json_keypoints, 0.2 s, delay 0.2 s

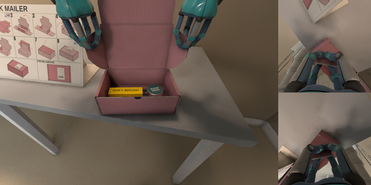R 506 -153 982, 10 9 -99, -98 16 -8, 2, tips 0 -7 122, 8 0 123, 0 8 123, -8 0 123. L 512 129 982, 10 -8 -99, 99 11 9, 2, tips 0 8 122, 8 0 123, 0 -7 123, -8 0 123. Base. Head -2 42. Camera 160 -3 1100, 75 -3 -66, -4 -100 0
{"right": {"points": [493.7, -164.4, 1100.9, 516.4, -155.1, 983.0, 495.2, -151.6, 981.1], "thumb": [0.0, -7.3, 122.2], "index": [8.0, 0.0, 122.5], "middle": [0.0, 7.6, 122.5], "ring": [-8.1, 0.0, 122.6]}, "left": {"points": [500.4, 137.8, 1101.2, 523.0, 129.7, 983.1, 501.4, 127.4, 981.1], "thumb": [0.0, 7.7, 122.5], "index": [7.9, 0.0, 122.9], "middle": [0.0, -7.5, 122.9], "ring": [-7.7, 0.0, 122.6]}, "base": [0.0, 0.0, 0.000], "head": [-0.040, 0.725]}

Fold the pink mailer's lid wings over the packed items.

{"right": {"points": [482.9, -146.8, 1100.9, 507.2, -144.5, 983.0, 489.4, -135.6, 981.2], "thumb": [0.0, 4.2, 114.9], "index": [-9.5, 0.0, 111.1], "middle": [0.0, -9.8, 111.2], "ring": [9.3, 0.0, 112.1]}, "left": {"points": [488.8, 119.6, 1101.2, 512.9, 119.2, 983.2, 494.6, 111.4, 981.2], "thumb": [0.0, -5.1, 114.6], "index": [-11.6, 0.0, 110.2], "middle": [0.0, 11.8, 109.9], "ring": [10.1, 0.0, 110.9]}}
